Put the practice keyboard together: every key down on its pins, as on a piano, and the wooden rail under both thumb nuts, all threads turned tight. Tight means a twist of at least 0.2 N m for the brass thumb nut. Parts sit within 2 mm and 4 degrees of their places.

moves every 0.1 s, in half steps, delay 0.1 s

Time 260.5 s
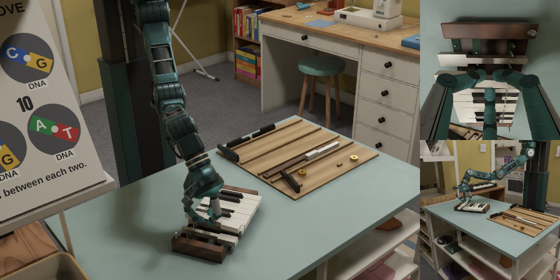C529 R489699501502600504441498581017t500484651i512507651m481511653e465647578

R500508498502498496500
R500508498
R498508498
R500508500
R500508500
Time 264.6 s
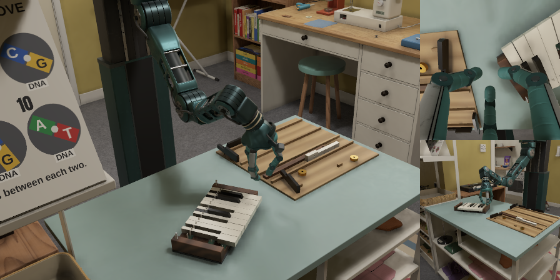C529 R532692548502600502401502488030t500477652i520512652m480511652e483662596

R589502597498438500500
R591502597498438500500
R591500595500438500500
R589502595500440500500
R585502595500440500500
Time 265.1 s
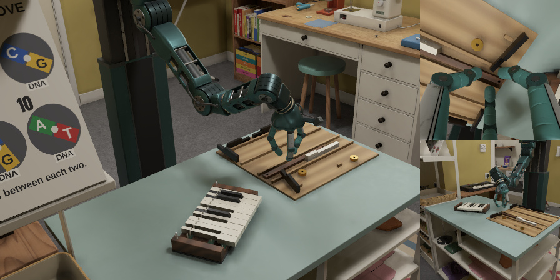C529 R555692572501600500422501438029t500477652i520512652m480511652e497659604

R581502589500444500500
R574500580500450500500
R563504569500456500500
R546518552500466500500
R531534535500478498500
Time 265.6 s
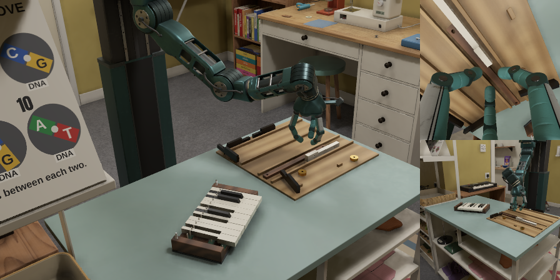C529 R573693592500600500454500411029t500477652i520512652m480511652e511651611

R517538515500490498500
R506534504
R500522500
R498512500500500500500
hold
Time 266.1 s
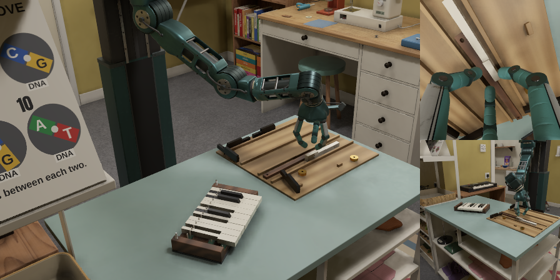C529 R575700594500600500459500409029t500477652i520512652m480511652e512651612

hold
R500510500
R498518500
R496524502500498500500
R498522502
R498522500
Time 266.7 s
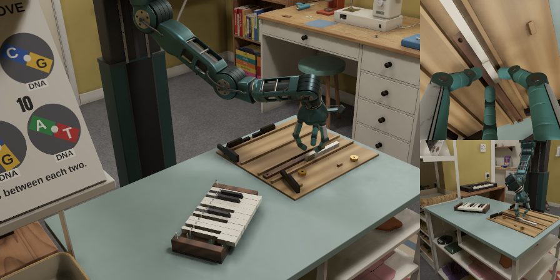C529 R574703594500600500459500409029t500477652i520512652m480511652e511652613

R500522498
R498518498
R500514500
R500510500
R500508500
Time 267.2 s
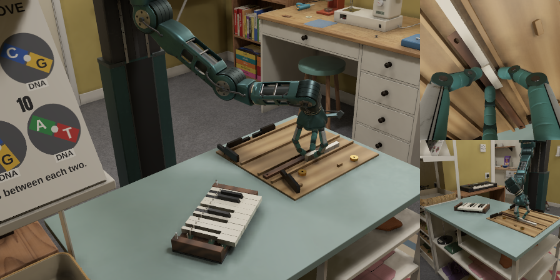C529 R574707594500600500459500409029t500477653i520512652m480511652e511652613

hold
hold
Rt500503500i499499501m501499501
R502502502t500505500i497498501m503498501
Rt500505500i496498500m504498500
Rt500505500i495497500m505497500
